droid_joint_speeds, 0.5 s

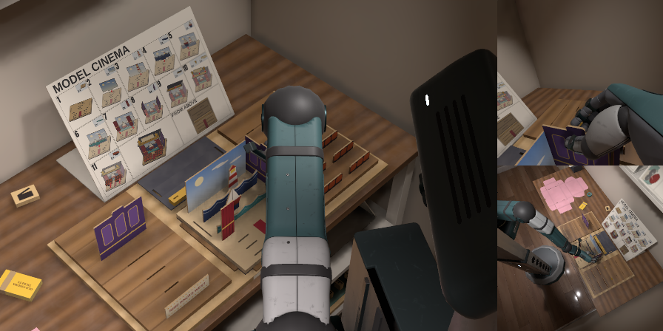R joints 103 65 95 -42 59, -55 -674 141, 38 -66 -64, -83 -55 8, 14, tips 15 32 124, 21 62 125, 4 61 126. Torso joints 782. Base. Camera 228 509 1380, -14 -67 -73, -98 20 0

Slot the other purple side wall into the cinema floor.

[-0.01, -0.13, 0.07, 0.06, 0.00, 0.84, 0.001, 0.003, 0.000, 0.000, 0.000, 0.000, 0.000, 0.000, 0.000, 0.000, 0.000, 0.000, 0.000]
